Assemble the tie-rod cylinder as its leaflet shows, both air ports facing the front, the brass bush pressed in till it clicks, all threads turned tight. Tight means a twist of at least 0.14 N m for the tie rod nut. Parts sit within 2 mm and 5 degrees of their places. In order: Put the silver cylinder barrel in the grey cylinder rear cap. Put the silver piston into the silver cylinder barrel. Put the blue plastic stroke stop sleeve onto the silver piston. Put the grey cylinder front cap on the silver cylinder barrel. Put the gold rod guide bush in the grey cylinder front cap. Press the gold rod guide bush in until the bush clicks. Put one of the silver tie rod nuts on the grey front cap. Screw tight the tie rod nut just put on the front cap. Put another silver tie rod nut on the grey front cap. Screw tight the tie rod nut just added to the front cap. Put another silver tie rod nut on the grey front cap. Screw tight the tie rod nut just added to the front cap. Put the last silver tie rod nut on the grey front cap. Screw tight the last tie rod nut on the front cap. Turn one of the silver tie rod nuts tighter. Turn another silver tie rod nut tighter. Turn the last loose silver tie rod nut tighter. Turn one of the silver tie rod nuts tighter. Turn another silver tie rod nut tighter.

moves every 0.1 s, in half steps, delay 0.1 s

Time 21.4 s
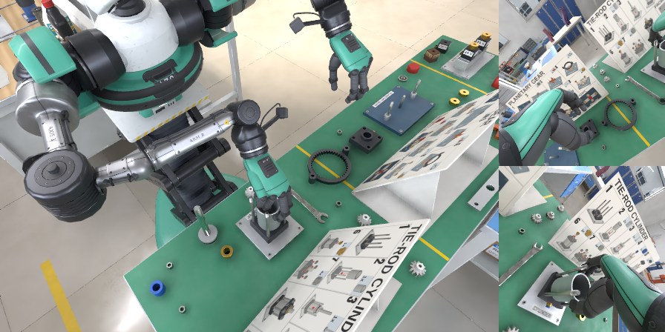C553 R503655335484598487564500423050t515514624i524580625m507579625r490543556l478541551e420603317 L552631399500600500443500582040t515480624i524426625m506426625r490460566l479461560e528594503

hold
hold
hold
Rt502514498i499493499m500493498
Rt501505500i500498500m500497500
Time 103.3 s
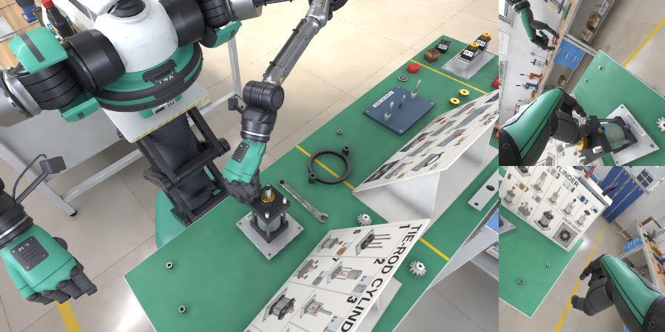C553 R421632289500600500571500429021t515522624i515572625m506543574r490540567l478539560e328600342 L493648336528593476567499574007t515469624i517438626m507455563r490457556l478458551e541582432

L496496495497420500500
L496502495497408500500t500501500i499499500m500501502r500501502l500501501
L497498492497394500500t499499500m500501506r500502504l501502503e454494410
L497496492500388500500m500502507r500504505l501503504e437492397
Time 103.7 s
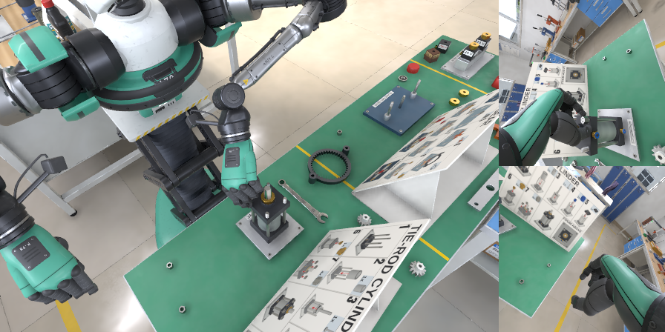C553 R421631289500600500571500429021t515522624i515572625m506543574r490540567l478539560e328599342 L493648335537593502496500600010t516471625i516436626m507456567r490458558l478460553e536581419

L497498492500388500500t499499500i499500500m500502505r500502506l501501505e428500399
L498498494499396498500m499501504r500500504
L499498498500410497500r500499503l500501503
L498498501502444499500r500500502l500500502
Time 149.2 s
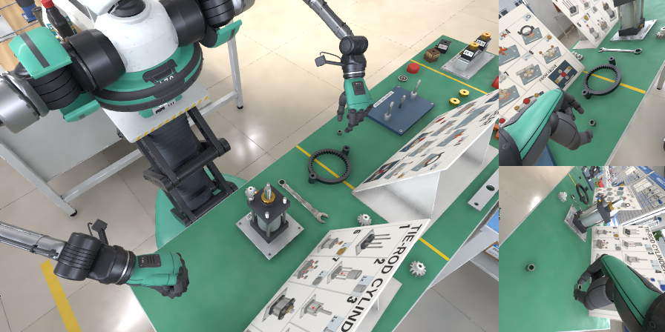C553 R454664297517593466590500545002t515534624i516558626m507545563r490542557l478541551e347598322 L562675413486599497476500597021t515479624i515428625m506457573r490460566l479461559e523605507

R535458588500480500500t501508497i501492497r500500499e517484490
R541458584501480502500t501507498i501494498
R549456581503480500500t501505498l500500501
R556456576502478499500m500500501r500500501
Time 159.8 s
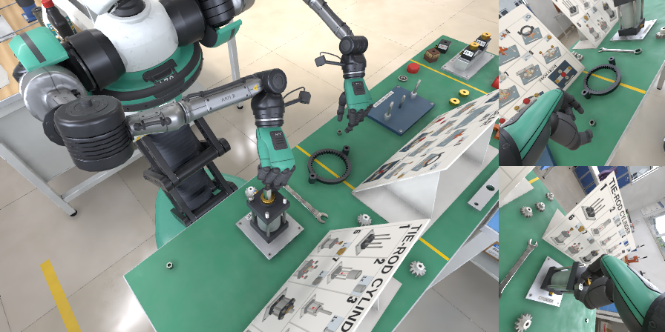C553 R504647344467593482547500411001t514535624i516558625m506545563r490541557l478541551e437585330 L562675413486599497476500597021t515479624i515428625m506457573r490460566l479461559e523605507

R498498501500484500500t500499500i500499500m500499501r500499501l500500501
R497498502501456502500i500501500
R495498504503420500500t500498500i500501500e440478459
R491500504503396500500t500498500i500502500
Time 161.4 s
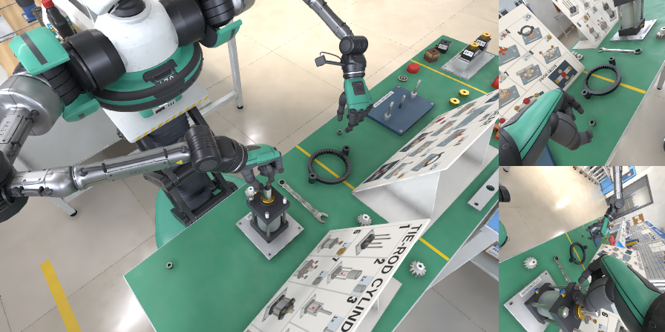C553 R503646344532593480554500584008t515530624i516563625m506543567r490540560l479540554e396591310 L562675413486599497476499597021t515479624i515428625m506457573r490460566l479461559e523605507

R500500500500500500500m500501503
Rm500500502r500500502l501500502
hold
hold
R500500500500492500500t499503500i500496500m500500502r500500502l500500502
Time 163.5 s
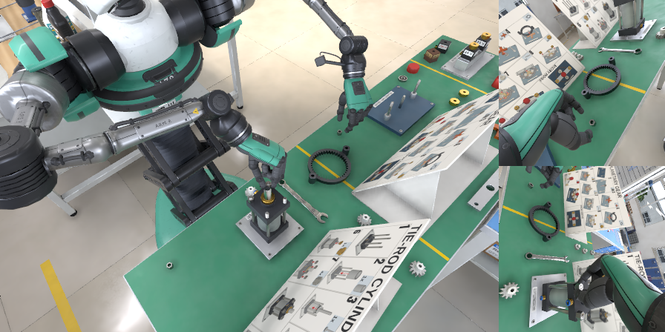C553 R504646345492593464598500480001t516535624i516558625m507544566r490541558l479540552e419584317 L562675413486599497476500597021t515479624i515428625m506457573r490460566l479461559e523605507

R505500494496612501500e600506558
R504498495496598501500m500501498r499501499l500501499e578512552
R502498496498576501500
R499498498498542501500
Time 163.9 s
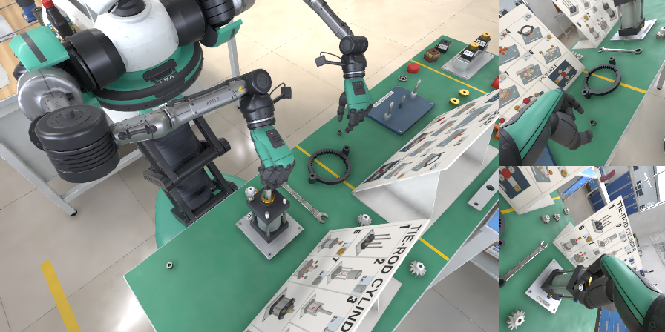C553 R504647344468593481551500414002t516534625i516557625m507545563r490542556l478541551e436587328 L562675413486599497476499597021t515479624i515428625m506457573r490460566l479461559e523605507

hold
hold
R497498502500488500500t500510497i501491497r500501500
R496498505500470500500t500503499i500497499
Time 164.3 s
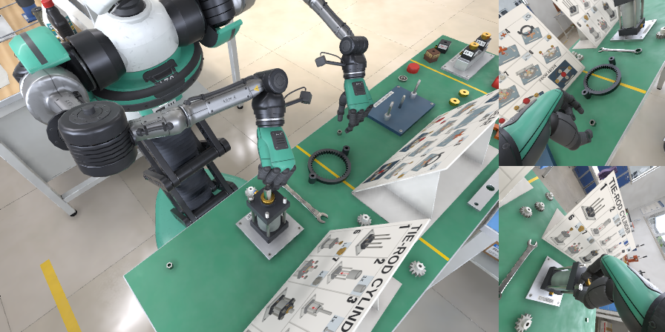C553 R504647344467593482547500412002t516535625i516557625m507545563r490542556l478541551e437587329 L562675413486599497476499597021t515479624i515428625m506457573r490460566l479461559e523605507

R494498505501436502500t500499500i500501500r500499500e452480465
R492498503503406500500t500498500r500499500e427478452
R490500503503390500500t500497500i500501499e402488440
R490500503504386499500t500497500i500501500e389496443
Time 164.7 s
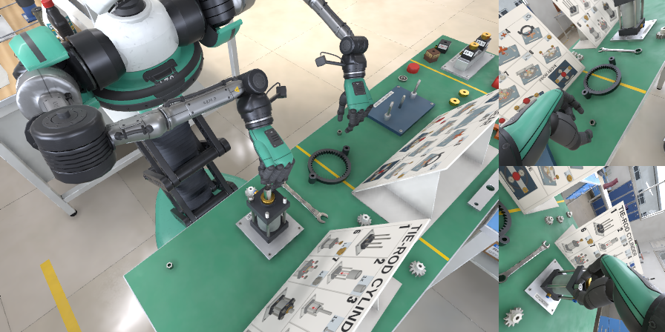C553 R504646345480592468585500447005t516533625i516560626m507545563r490541556l478541551e423584320 L562675413486599497476500597021t515479624i515428625m506457573r490460566l479461559e523605507

R491500501504386499500t500496500i500503499m500500502r500500502l500499501e385504451
R491500501504388499500t499497500i499503500m500499505r500499504l500499503e395504465
R493500500504402499500t499499500m500497506r500499503l501498504e419492480
R494498499503418498500m500499506r500499506l501499505
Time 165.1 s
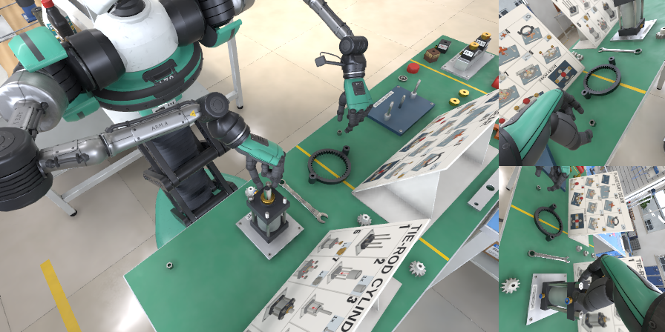C553 R503646345508593463597502526010t516529625i515564625m507544566r490541559l478540553e402583312 L562675413486599497476499597021t515479624i515428625m506457573r490460566l479461559e523605507

R496498498503428498500
R496498495504430499500i500499500m499501504r500500504l500500503
R498498494504432499500m499501503r500500502
R500500497503442498500r500500502l500500502e494560492
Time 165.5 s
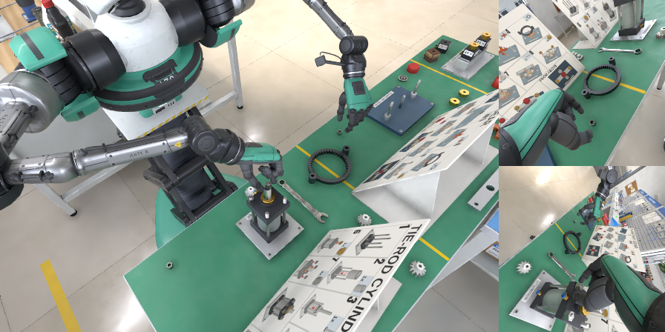C553 R503646344527593475565501576009t515529625i515564626m506543572r490540564l479539558e396587311 L562675413486599497476500597021t515479624i515428625m506457573r490460566l479461559e523605507

R499506498503466498500m500500502r500500502
R499510498e499530498
R500510500e499516498
hold
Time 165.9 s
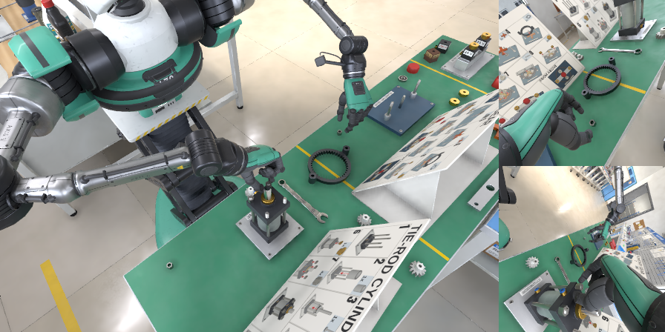C553 R503646344532593480553500585008t514530624i515564626m506543574r490540566l478539559e396594310 L562674413486599497476500597021t515479624i515428625m506457573r490460566l479461559e523605507

hold
hold
Rt502499500
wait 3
R502502496500494500500t502503501i501494500
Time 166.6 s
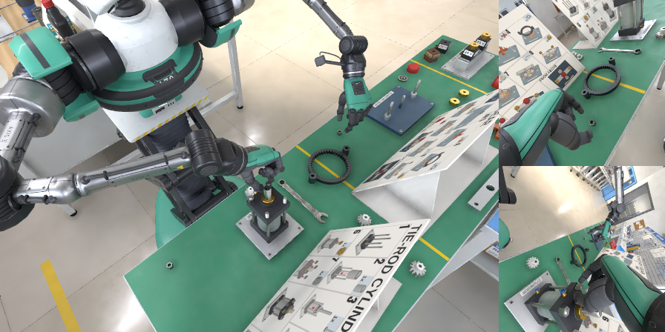C553 R503647344532593480554500584009t514530624i515564626m506543574r490540566l478539559e396594310 L562675413486599497476500597021t515479624i515428625m506457573r490460566l479461559e523605507

R500498497500488500500t501504501
R503496500t500504500i501493499
Rt499506499i500498499
Rt500506499
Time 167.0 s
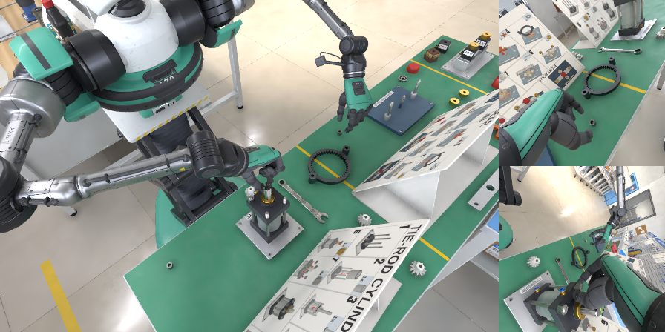C553 R503646344533593481549500587003t515533625i516559626m506543574r490540566l478539559e397595310 L562675413486599497476499597021t515479624i515428625m506457573r490460566l479461559e523605507

R500500500500504500500t500504499i500495499
R501500502500518500500t501508497i502489497m500500498r500500498l500500499
R502500503500534500500t501513496i503484495m500500497r500500497l501500497
R502500503500552500500t502514495i503484494m500500497
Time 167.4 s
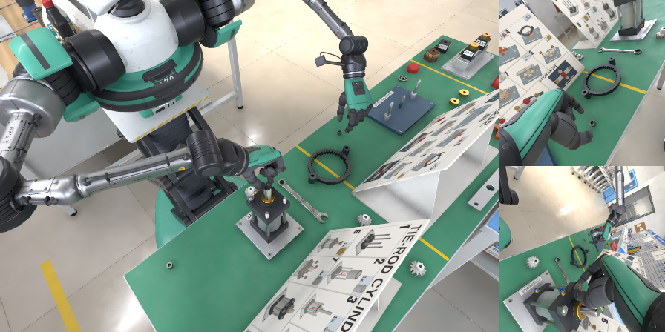C553 R503646344530593477560500580001t515535624i516558626m506544572r490540564l478539558e396593310 L562675413486599497476500597021t515479624i515428625m506457573r490460566l479461559e523605507

R502500503498564501500m500500497r500500497
R502500503498568501500m500500497r500500497l501501498e518482504
R504500502498576501500m500500497l501501498
R506500501497588500500m500500497r500500497l500500498
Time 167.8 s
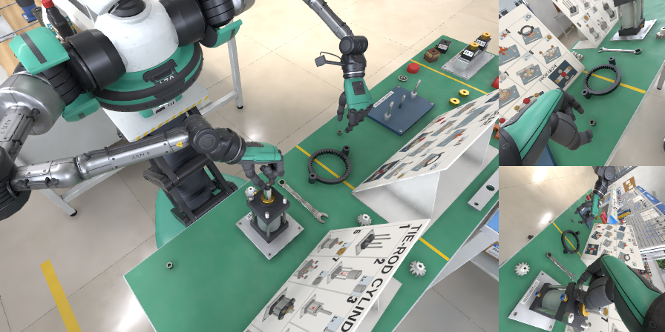C553 R503646345517593467587501548001t515535624i517558626m506544569r490540561l479540555e400588311 L562675413486599497476500597021t515479624i515428625m506457573r490460566l479461559e523605507

R507500500497596500500m500500497l500500498
R506500498497604500500m500500497r500501497l500500498e594492530
R508500497496612501500
R506500495496616501500i502486495m500500497r500501498l500501498
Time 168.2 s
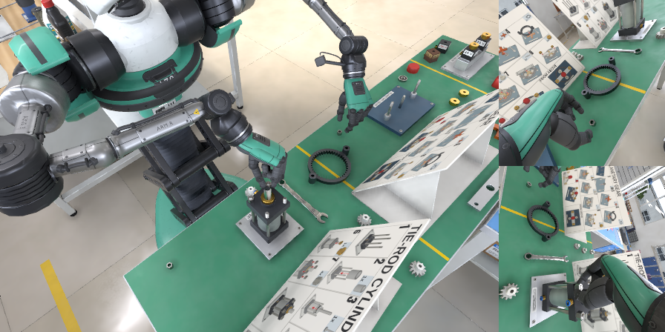C553 R504646345488593465595500468001t515534624i517557625m506544565r490541558l479540553e419587317 L562675413486599497476499597021t515479624i515428625m506457573r490460566l479461559e523605507

R504500495496612501500e600510558
R502500496497596502500m500501498r499501498e581502557
R500500497497574502500e557490547
R499500498498540501500
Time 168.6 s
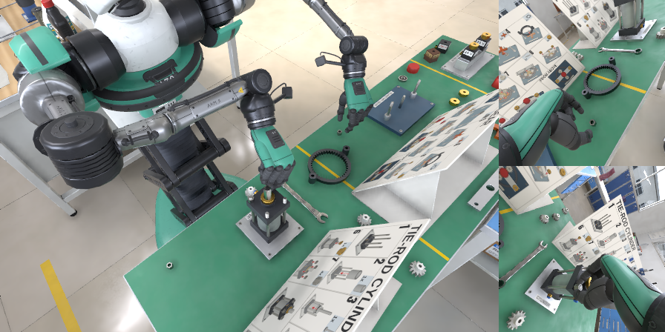C553 R504647344468593481551500414002t515534624i517557625m506545563r490542556l478541551e436588328 L562675413486599497476499597021t515479624i515428625m506457573r490460566l479461559e523605507

Rt502515495i501487495r500502499l500501500
hold
hold
R498498504500488500500t501510497i502491497
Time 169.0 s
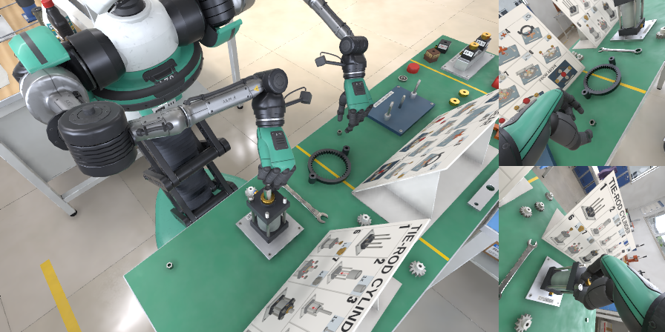C553 R504647344467593483546500411002t516534624i516557625m506545563r490543556l478542551e437587329 L562675413486599497476499597021t515479624i515428625m506457573r490460566l479461559e523605507

R496496505500470500500t500502499i501498499r500499500
R494498505503438500500t500499500i501500500e452478465
R492498503503406500500t499497500i500500499e427478452
R491500504503390500500t499497500i500501499e403484442
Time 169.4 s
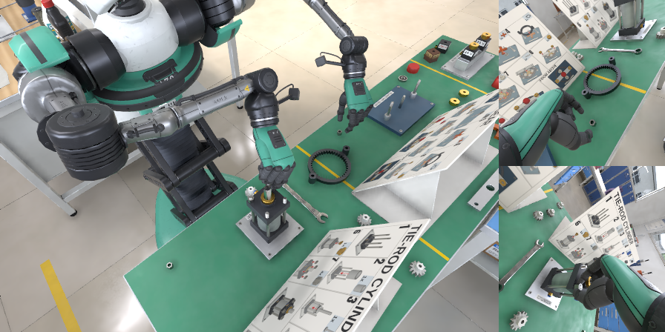C553 R504646345477593470579500439004t516533624i516560626m506545563r490542556l478542551e428584322 L562675413486599497476500597021t515479624i515428625m506457573r490460566l479461559e523605507

R491500504503388500500t499497500i499501499e391498443
R491500501504388499500t500497500i500501500e387508451
R492500499504390499500t500499500e391502463
R492498496503404498500e416492480
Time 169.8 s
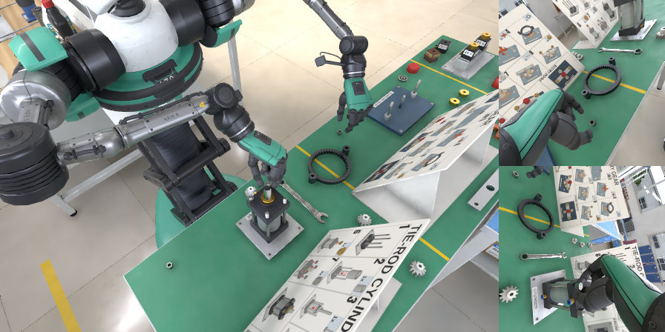C553 R503647345505593463598502517009t516530624i516562625m506545563r490542556l478542551e406584313 L562675413486599497476500597021t515479624i515428625m506457573r490460566l479461559e523605507

R493496498503420498500e443494490
R495500496504428499500
R498500494504430499500i500499499
R500496493504432499500i500499499
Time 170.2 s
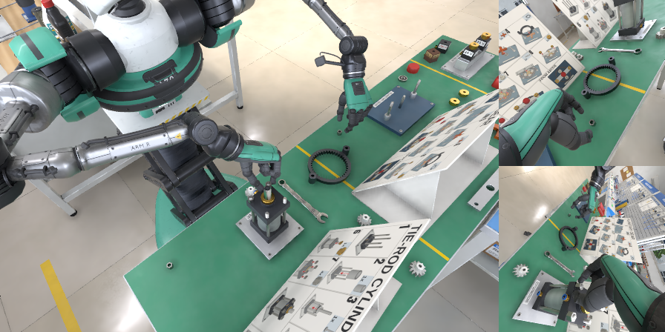C553 R502646345523593470578501562008t516530624i516563626m506545563r490542556l478542551e397585311 L562675413486599497476500597021t515479624i515428625m506457573r490460566l479461559e523605507

R499498496502442499500e494558492
R499500498502468499500
R499500498503490500500i500501500m500500502r500499502l500499502
Rr500498503l500498503
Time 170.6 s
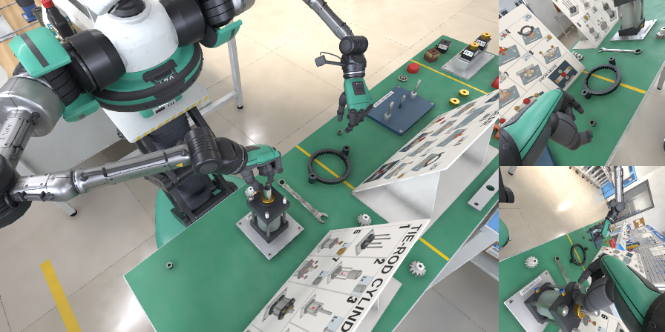C553 R503646344532593480554500584008t516530624i516562625m506545563r490542556l478542551e396592310 L562675413486599497476499597021t515479624i515428625m506457573r490460566l479461559e523605507

Rm500497504r500497503l500499503
Rt499499500i499501500m500498504r500498503l500500503
Rm500500503r500501504l500500503
R500500500m500500503r500501504
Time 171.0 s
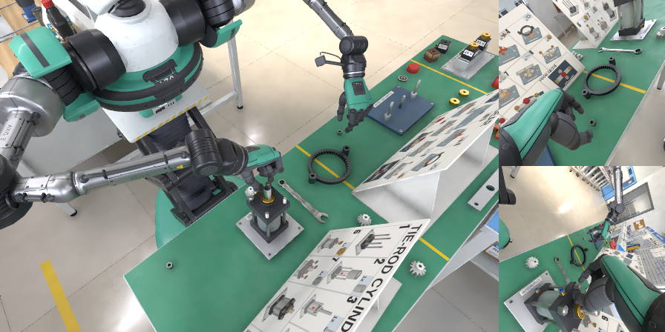C553 R503646344532593480554500584008t516530624i515564625m507543568r490539561l478541555e396592310 L562675413486599497476499597021t515479624i515428625m506457573r490460566l479461559e523605507

Rr500501504
R500500500500498500500t499503500i500497500m500500506r500500504l501499503
R500502500500492500500
R500502500500488500500t499504500
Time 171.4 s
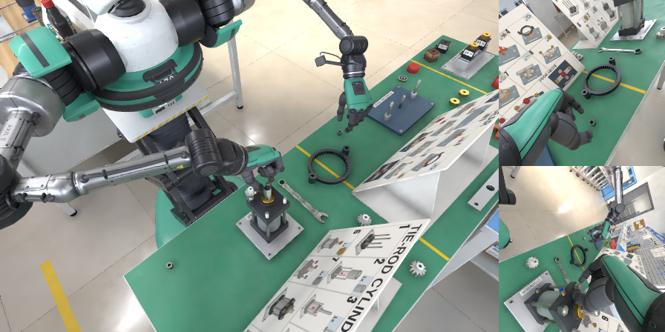C553 R503646344532593481552500586005t515532624i515562625m507543573r490540566l478539559e396593310 L562675413486599497476500597021t515479624i515428625m506457573r490460566l479461559e523605507

R501502502t500503500i500497500
Rt500503500i500497500
R501498502t500501500i500497500
R501498502500508500500t500499500i500496500
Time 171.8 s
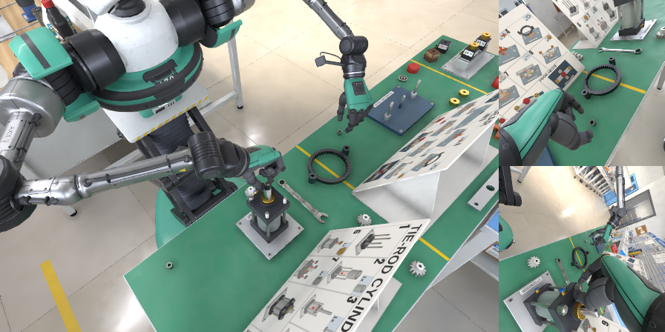C553 R503646344533593482549500587003t515534624i516560625m507543574r490540566l478539559e397594310 L562675413486599497476499597021t515479624i515428625m506457573r490460566l479461559e523605507

R501500502500524500500t501504499i501497499
R501500502500540500500t501510497i501493497m500500498r500500498l500500498
R501500502498554501500t502516495i502488495m500500497r500500497l501500497
R502500503497564500500
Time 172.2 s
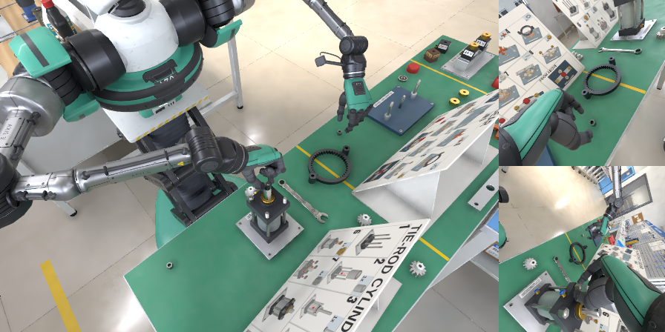C553 R503646344528593475566500575001t514535624i516559625m507543573r490540565l478539558e397589310 L562675413486599497476500597021t515479624i515428625m506457573r490460566l479461559e523605507

R505500504497568500500t502513496m500500497r500500497l501501498
R505500504500578500500t502512496m500500497r500500497l501501498
R506500501499588498500m500500497l500500498
R507500500497598500500m500500497r500500497l500500498
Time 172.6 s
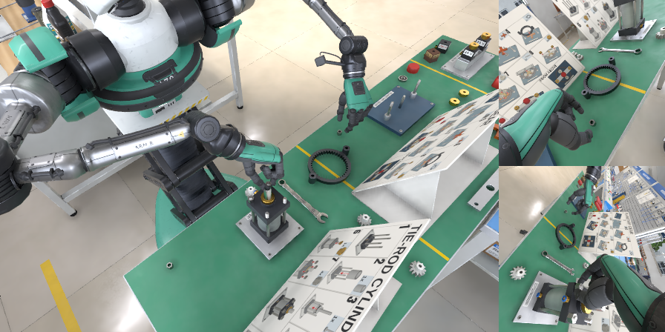C553 R503647345508593464597500522000t515536624i516559625m507543569r490540561l479540555e404585312 L562675413486599497476499597021t515479624i515428625m506457573r490460566l479461559e523605507

R509500499497608500500
R508498497497614500500m500500497r500501497l500501498e611500547
R506498495496616501500e613502559
R506498495497608502500m500500497r500501498l500501498e598510560
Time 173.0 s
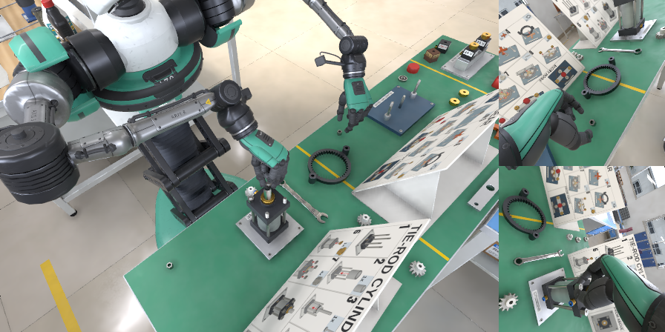C553 R504647345480593469583500444001t516535624i516558624m507544566r490541558l479541553e426585321 L562675413486599497476499597021t515479624i515428625m506457573r490460566l479461559e523605507

R505498496497592502500e576514553
R502498499498566501500i502490497m500501498r499501498e554504543
R500498500498534501500
hold
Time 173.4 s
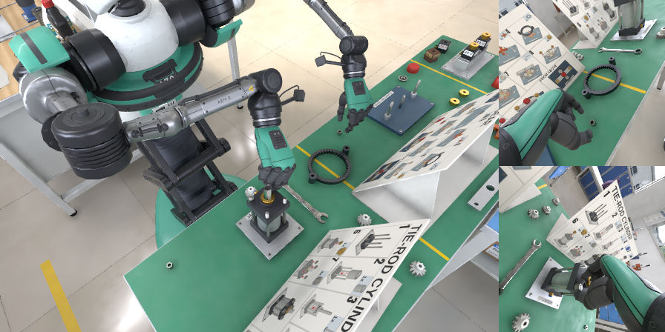C553 R504647345467593482546500411001t515535624i516558625m507544563r490542556l478541551e437587329 L562675413486599497476499597021t515479624i515428625m506457573r490460566l479461559e523605507

hold
R497498502501488502500t501511497i501491497r500501500
R497496502501470502500t500504499i500497499
R495498504502438499500t500499500i500500499r500499500e454478467
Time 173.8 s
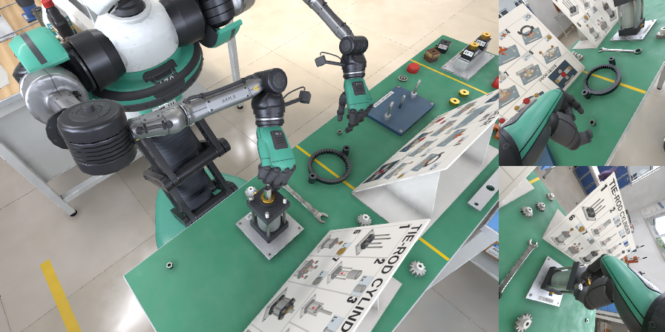C553 R504647345468593480552500414001t515535624i516559625m507545563r490542556l478541551e435586328 L562675413486599497476499597021t515479624i515428625m506457573r490460566l479461559e523605507

R492498503502406499500t499498500i500501500r500499500
R490498503503390500500t499498500i500502500
R490500503503388500500t499498500i500502500e391498443
R490500500504388499500t500498500e390502454
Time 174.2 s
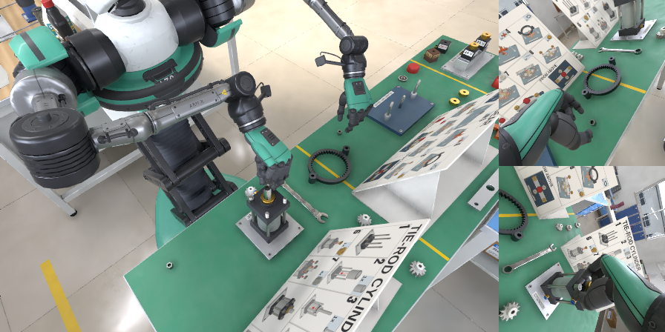C553 R504646345487592464594500467005t515533624i516562625m507545563r490541557l478541551e417583317 L562675413486599497476500597021t515479624i515428625m506457573r490460566l479461559e523605507

R490500500504390499500e395506465
R492500499504404499500e419494480
R493500498504418499500
R496498495504428499500
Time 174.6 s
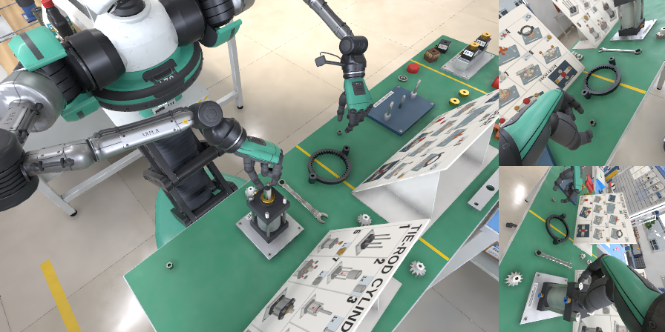C553 R503646345517593466589501546008t515531624i516563625m507545563r490541557l478541551e400582312 L562675413486599497476499597021t515479624i515428625m506457573r490460566l479461559e523605507

R496498495504430499500
R496498495503432500500i500498500
R499498496503442498500e497556492
R500500497503468498500i500499500
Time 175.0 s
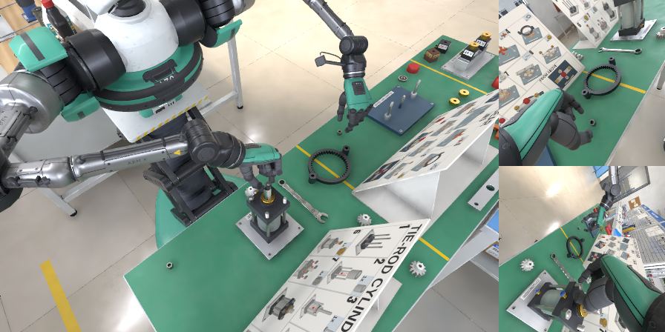C553 R503646344531592478557501582007t515531624i516562625m507544563r490541557l478541551e396589310 L562675413486599497476500597021t515479624i515428625m506457573r490460566l479461559e523605507

R500500500503490500500
hold
R500500500
Ri500501500m500499503r500499502l500499502
